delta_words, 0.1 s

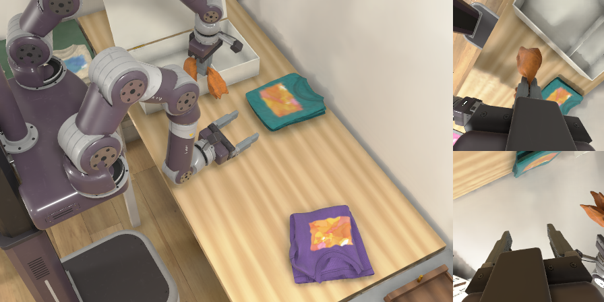R 45 1139 1006, 77 1 64, -63 -22 75, 76. L -67 1081 1173, -11 99 7, 57 0 82, 7. Base. Camera 1313, 0 78 63, 100 0 0

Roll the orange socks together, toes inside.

R left 19 down 1 away 13 ccw 2 close 1 L left 1 down 5 tipaway 1 cw 2 tipleft 2 close 1
